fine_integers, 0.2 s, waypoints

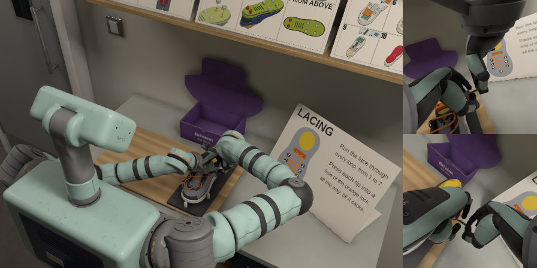R 518 -92 142, -20 15 -97, 98 -3 -20, 0, tips 14 33 91, 16 44 92, 6 38 55. L 519 -75 142, 25 -50 -83, -97 -8 -24, 4, tips 14 -28 91, 15 -51 92, 5 -37 62. Base. Camera -366 -492 1150, 66 37 -65, 49 -87 0
51766,-9150,14190,-20910,-20017,542,0,1448,3273,9050,1576,4447,9157,552,3754,5544,51873,-7458,14165,20228,-19890,8198,387,1446,-2758,9068,1491,-5121,9194,492,-3688,6213,0,0,0

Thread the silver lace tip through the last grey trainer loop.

51744,-9150,14167,-20910,-20017,541,0,1533,3616,8897,1583,4219,9031,550,3760,5563,51866,-7600,14097,20114,-19919,8268,453,1525,-2781,9064,1474,-5165,9156,483,-3700,6237,25,-98,9
